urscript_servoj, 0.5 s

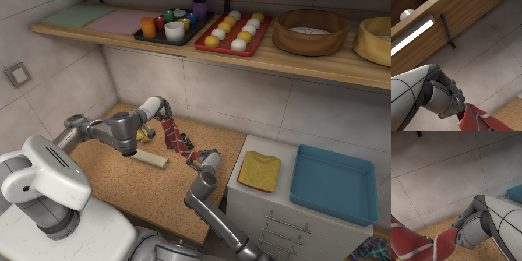R joints 23 38 -49 130 -11 -67 119, 589 -79 1002, 46 69 -56, 87 -48 12, 0, tips 17 40 135, 26 50 134, 4 48 134, -11 47 60. L joints 63 40 -57 140 8 -106 78, 588 62 1190, 58 -5 -82, -81 7 -58, 0, tips 17 -40 135, 26 -54 135, 7 -54 136, -11 -46 60. Torso joints 750. Base. Camera -28 -374 1806, 64 33 -69, 41 -91 -5
servoj([0.3954, 0.6547, -0.8475, 2.2706, -0.1953, -1.1688, 2.0780]) # right
rq_move(255) # right
set_thumb([0.017, 0.040, 0.135]) # right
set_index([0.026, 0.050, 0.134]) # right
set_middle([0.004, 0.048, 0.134]) # right
set_ring([-0.011, 0.047, 0.060]) # right
servoj([1.1079, 0.7004, -0.9891, 2.4365, 0.1411, -1.8447, 1.3535]) # left
rq_move(255) # left
set_thumb([0.017, -0.040, 0.135]) # left
set_index([0.026, -0.054, 0.135]) # left
set_middle([0.007, -0.054, 0.136]) # left
set_ring([-0.011, -0.046, 0.060]) # left
set_torso([0.750])
set_base([0.000, 0.000, 0.0000])

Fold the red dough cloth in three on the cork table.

servoj([0.5911, 0.8079, -0.8760, 2.3830, 0.0662, -1.3139, 1.8763]) # right
set_thumb([0.019, 0.060, 0.127]) # right
set_index([0.023, 0.043, 0.131]) # right
set_middle([0.005, 0.042, 0.131]) # right
set_ring([-0.011, 0.046, 0.060]) # right
servoj([1.0056, 0.7982, -0.9754, 2.4667, 0.1561, -1.6915, 1.3373]) # left
set_thumb([0.019, -0.061, 0.127]) # left
set_index([0.024, -0.047, 0.132]) # left
set_middle([0.006, -0.042, 0.131]) # left
set_ring([-0.011, -0.045, 0.061]) # left
set_base([0.000, 0.000, -0.0001])
